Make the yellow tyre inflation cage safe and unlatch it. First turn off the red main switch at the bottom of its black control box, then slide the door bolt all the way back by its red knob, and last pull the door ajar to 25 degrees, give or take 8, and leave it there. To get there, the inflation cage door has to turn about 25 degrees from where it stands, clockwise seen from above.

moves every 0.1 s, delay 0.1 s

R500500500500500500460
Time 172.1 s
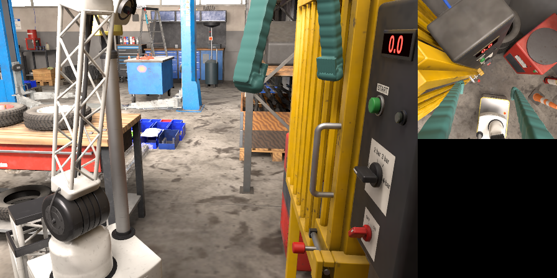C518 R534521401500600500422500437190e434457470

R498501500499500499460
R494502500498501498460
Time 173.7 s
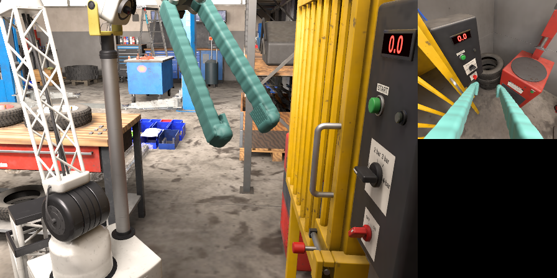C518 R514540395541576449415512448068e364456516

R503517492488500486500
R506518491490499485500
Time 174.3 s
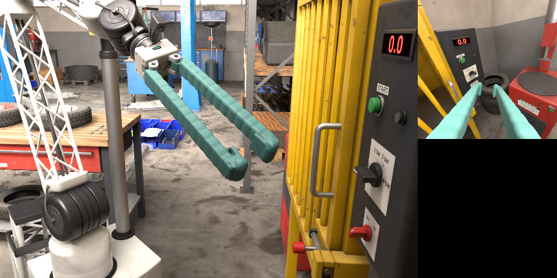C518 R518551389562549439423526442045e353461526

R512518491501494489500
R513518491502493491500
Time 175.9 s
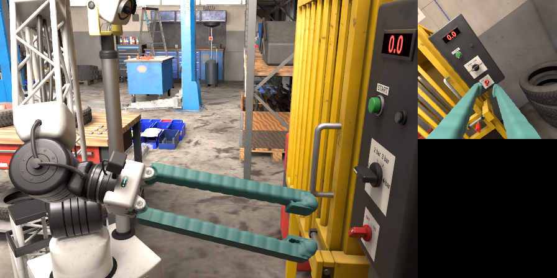C518 R538575379598520497484568428045e408455463

R503503498503495495500
R502501500
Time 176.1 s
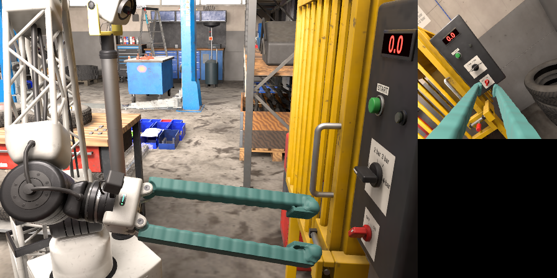C518 R539576378599516503490570429045e411458452

hold
hold
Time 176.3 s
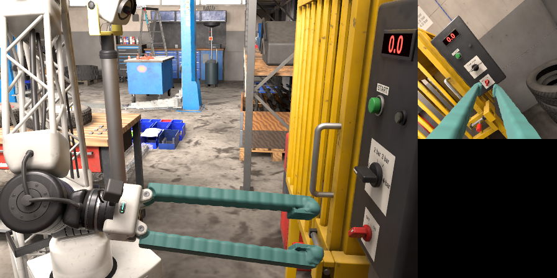C518 R539577378599515504492571430045e412459448

hold
R504500500500501499489
R509499500499502498500
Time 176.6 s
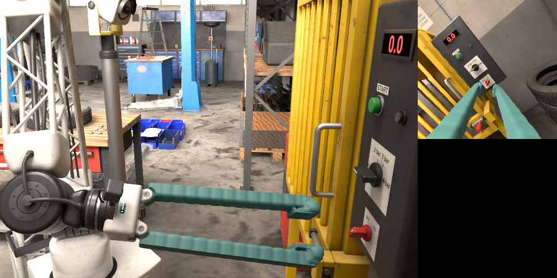C518 R539577378599515504492571430045e412459448

R517499499499504496500
R522498498500506494500
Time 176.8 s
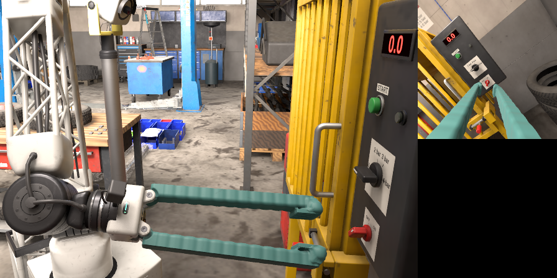C518 R541577378599513503492571430045e413459447

R523499498500507493500
R521499499499506494500
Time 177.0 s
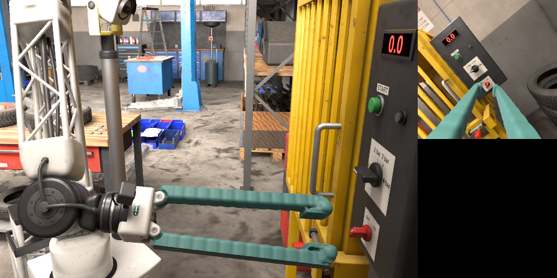C518 R546576377600510499492571430043e415460446

R517500499499505495500
R514500499500504495466
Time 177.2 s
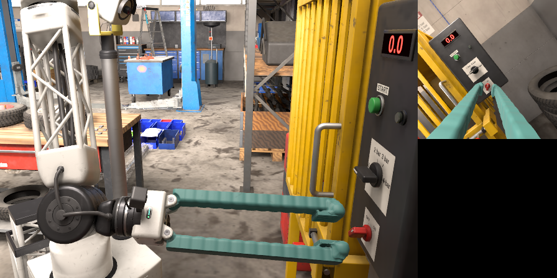C518 R550576377600505494492571430034e419461444

R510500499500503497500
R507500499500502498500
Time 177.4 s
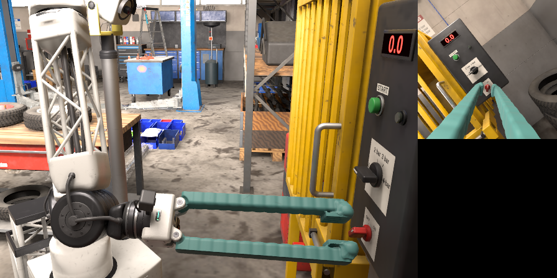C518 R553576377600502491492571430030e422461443

hold
hold
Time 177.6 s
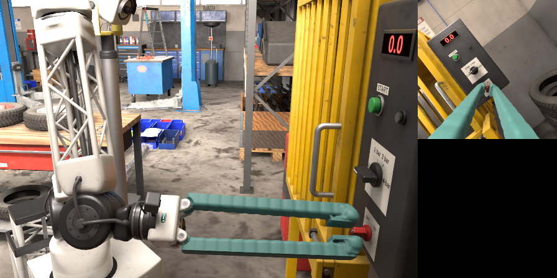C518 R555576376599500490492571430013e423462442

hold
hold
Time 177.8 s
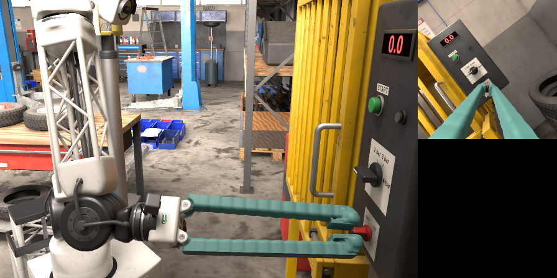C518 R555576376599500489492571430010e423462441

hold
R501499501
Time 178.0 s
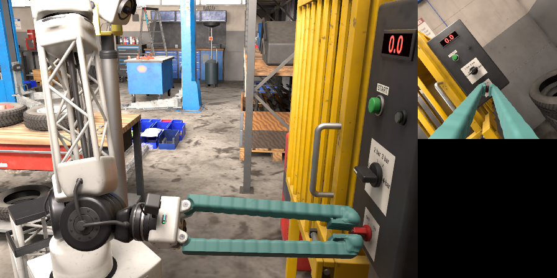C518 R555576376599500489492571430010e423462441

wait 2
R501499501493500500500
R501499501485500501500
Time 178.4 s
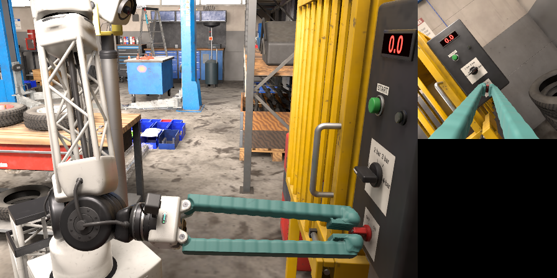C518 R555576376599500489492570429010e423462442

R501499501473500502500
R501499501463500503500
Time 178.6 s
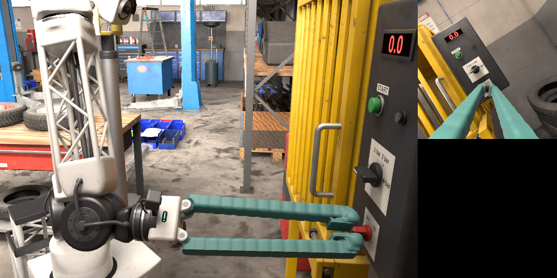C518 R555576376599500489491560421010e423462441

R501499501458500504500
R501499501456500504500
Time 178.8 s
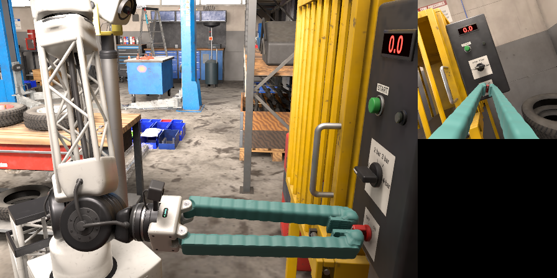C518 R555576376599500489490536407010e424462441

R501499501456500504500
R501499501456500504500
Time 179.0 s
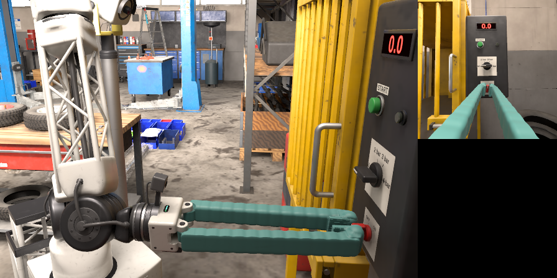C518 R555576376599500489489506401010e424462441

R501499501456500504500
R501499501456500504500
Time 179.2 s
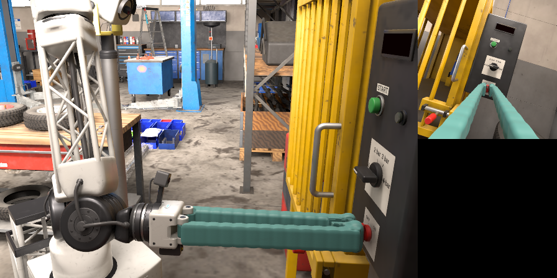C518 R555576376599500489490475404010e424462441

R501499501459500504500
R501499501467500503500
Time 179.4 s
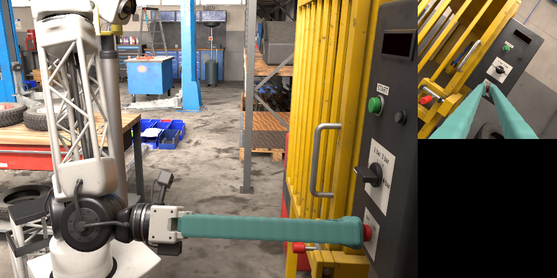C518 R555576376599500489491447416010e424462441

R501499500478500502518
hold
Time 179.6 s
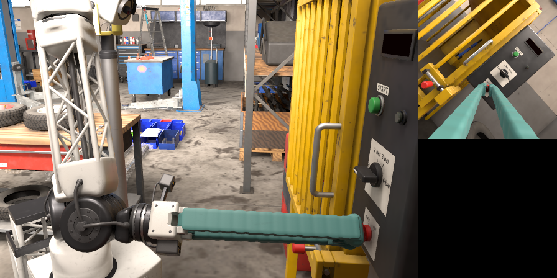C518 R555576376599500489492430429010e424462441

R501499500500500500500
hold
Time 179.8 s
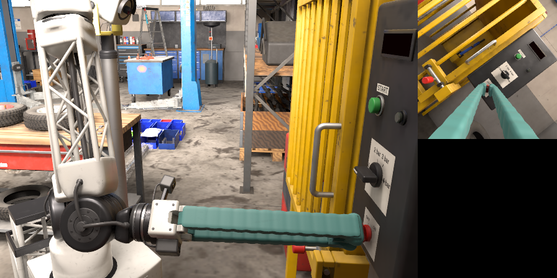C518 R555576376599500489493428431010e424462441

hold
R501500501
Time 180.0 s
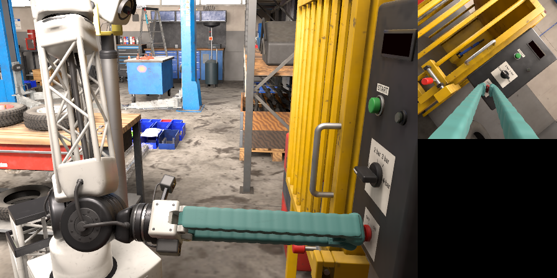C518 R555576376599500490492429430017e424462441

hold
hold
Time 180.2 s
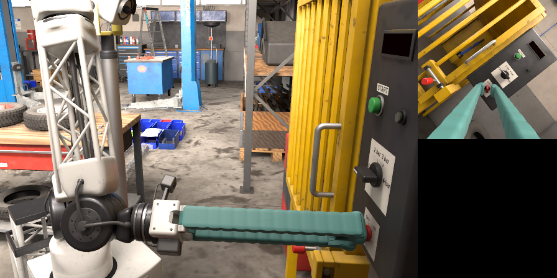C518 R555576377599500490492429430028e424462441

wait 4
R499500499
hold
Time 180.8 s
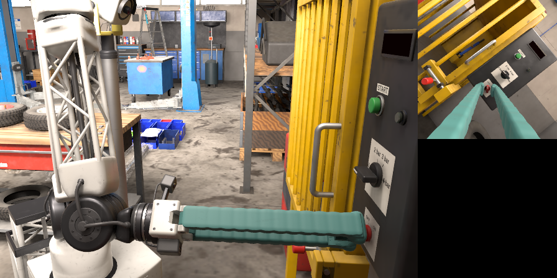C518 R555576377599500489492429430028e424462441

hold
hold
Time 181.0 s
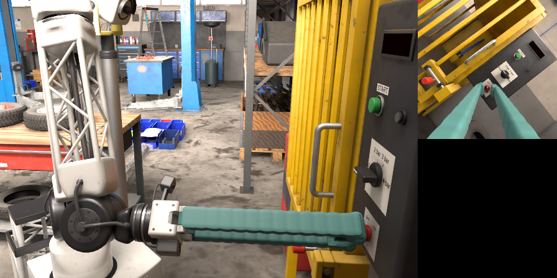C518 R555576376599500489492429430028e424462441

R497499500500501501517
R493500501501501503500
R488500503501502507500
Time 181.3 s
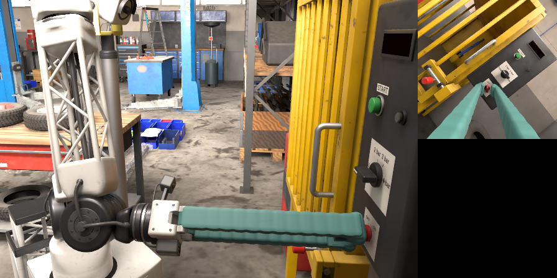C518 R555576376599500489492429430028e423462442

R485503503501503512500
R482502505501505515500
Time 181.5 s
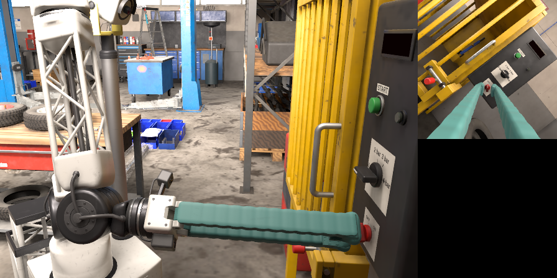C518 R552576377599504488495429430032e420460447

R481505505502506517500
R479506509504507517500
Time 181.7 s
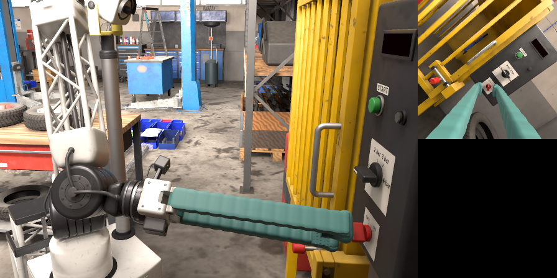C518 R549577378598514486499429429045e414456459

R478508511505508517500
R478510515506509517500
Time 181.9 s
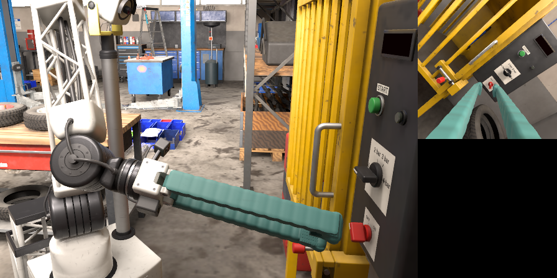C518 R545578380595525482504431427045e408454473

R479512518507509516500
R480515522510509514500
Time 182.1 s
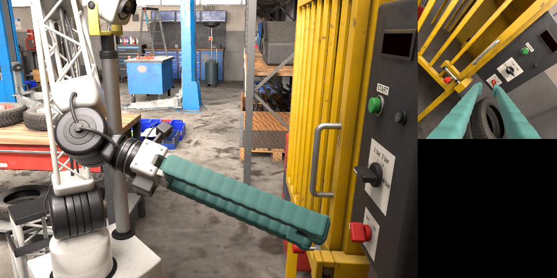C518 R540580383591536478507435424045e401452487

R483518526512509513500
R486520530513509511500
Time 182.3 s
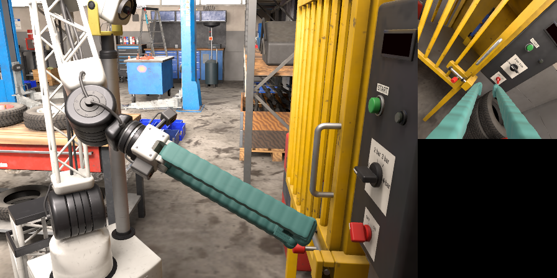C518 R536583387585546475508441419045e395452498

R489522533515509508500
R494523533516508506500
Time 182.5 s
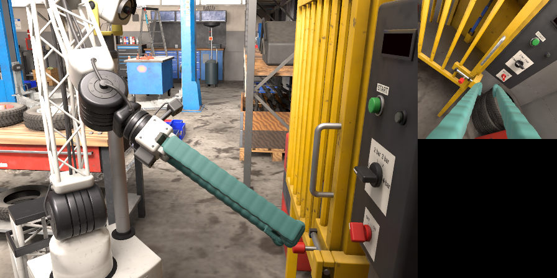C518 R533587393580554474506449414045e390452505

R499523532517507505500
R503523531517506505500
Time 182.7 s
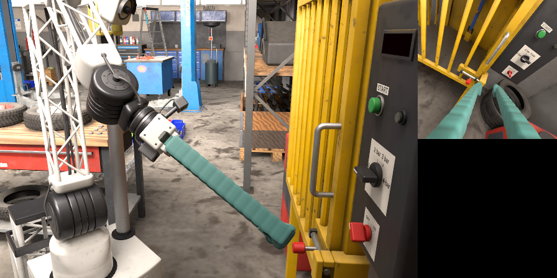C518 R531592400576560475501459409045e387453508

R506523529518506505500
R511522525518506505500
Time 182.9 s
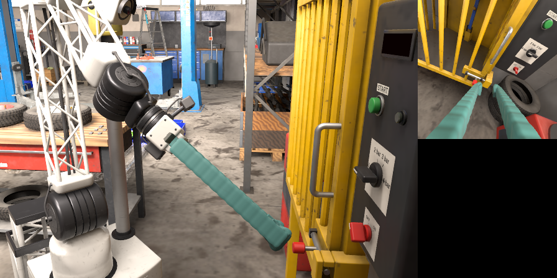C518 R532596407573565478498470405045e386453508

R515522522518506505500
R520521517515505505500
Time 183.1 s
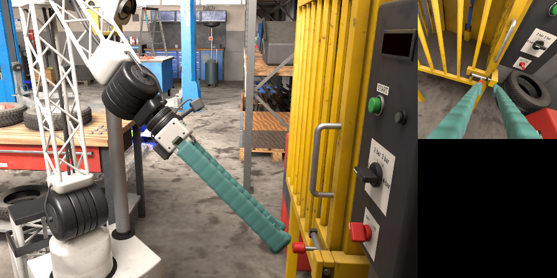C518 R534601412570569482493482402045e387452505

R523520512512504504500
R522516507508501503500
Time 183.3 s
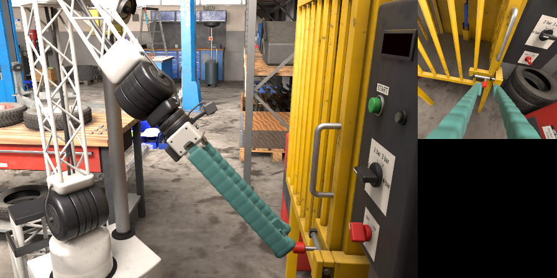C518 R538606416566574487489492401045e392452500

R517512503505499502467
R512507500
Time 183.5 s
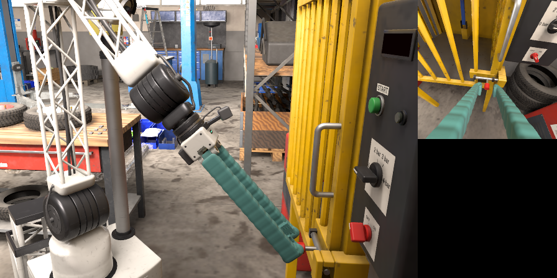C518 R543609418564576490488498401045e397452495

R507504500501499500500
hold
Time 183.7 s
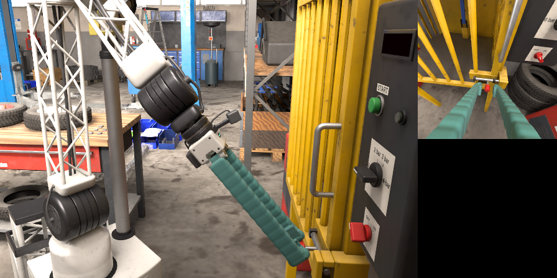C518 R546611417564577492489500401045e401452492

R501500500
hold
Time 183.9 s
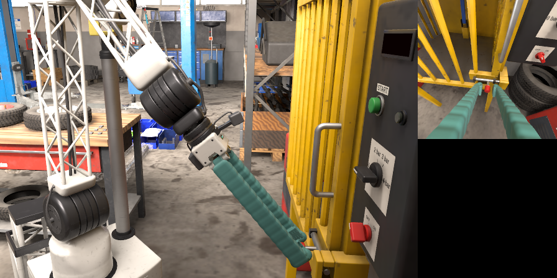C518 R547611417564577493489500401038e402452491

hold
hold
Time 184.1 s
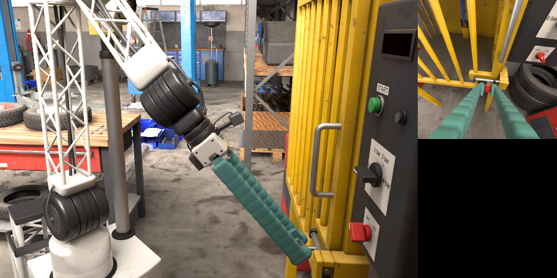C518 R547612417564577493489500401024e402452491

hold
hold
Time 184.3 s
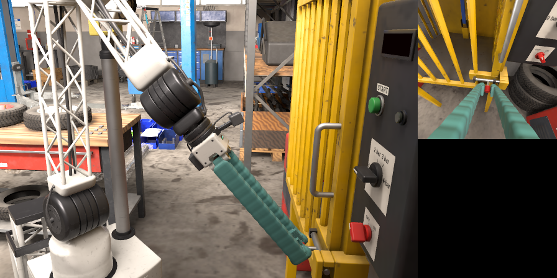C518 R547612417564577493489500401023e402452491

R500499503
R500499506
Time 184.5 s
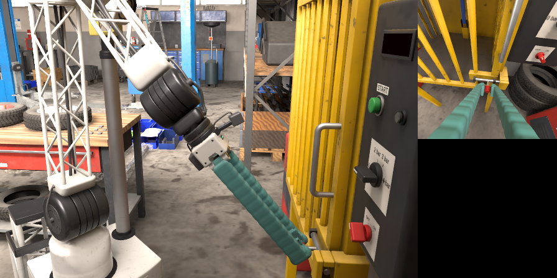C518 R547612417564577493489500401022e402452491

R501499511
R501499517
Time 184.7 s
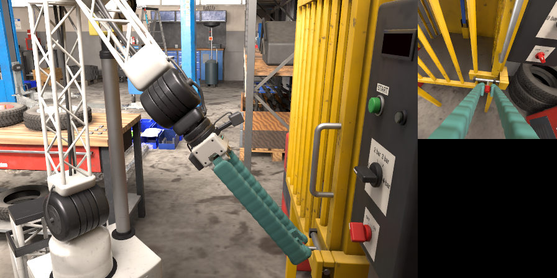C518 R547612418564577493489500401022e402452491

R501499521
R502499523
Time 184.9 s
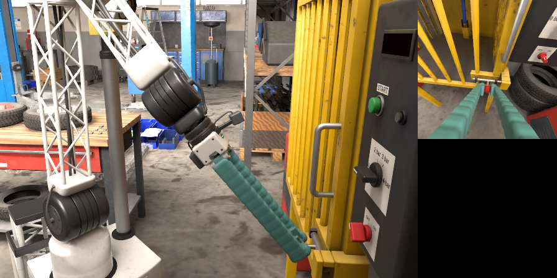C518 R547612420564577493489500401022e401452492

R502499522
R501499519
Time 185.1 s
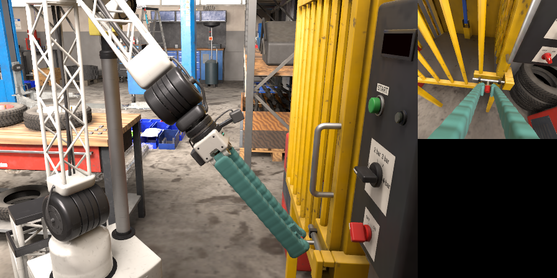C518 R547612424564577492488499401022e399452493

R501499515
R500499510501498500522
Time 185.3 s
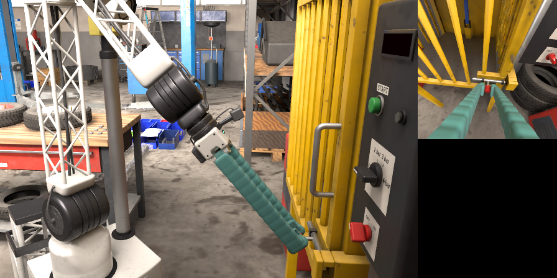C518 R548612427564577492488499401023e397452495

R500499506
R500499502
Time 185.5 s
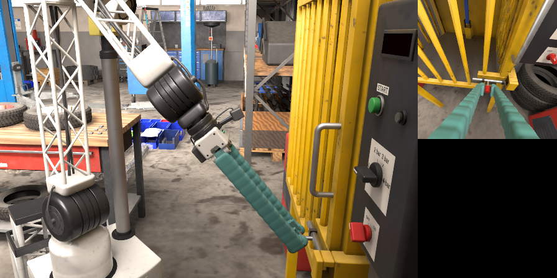C518 R548612427563577492488499401023e397452495

R500499501
hold
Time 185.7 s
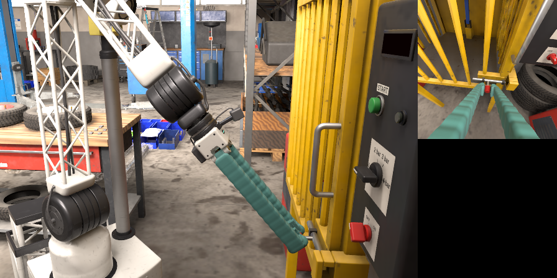C518 R548612427564577493489500401023e398452494

hold
hold
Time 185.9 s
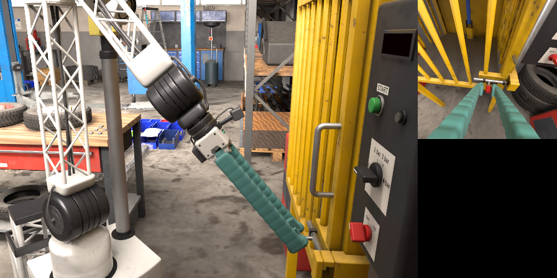C518 R548611429564577494490500400035e398452494

R499500496
hold
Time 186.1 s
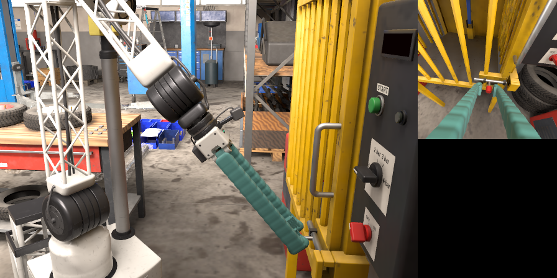C518 R548611429564577494490500400045e398452494

hold
hold
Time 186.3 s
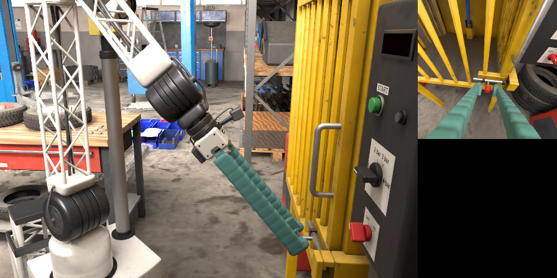C518 R548611427564577494490500401045e398452494

hold
hold
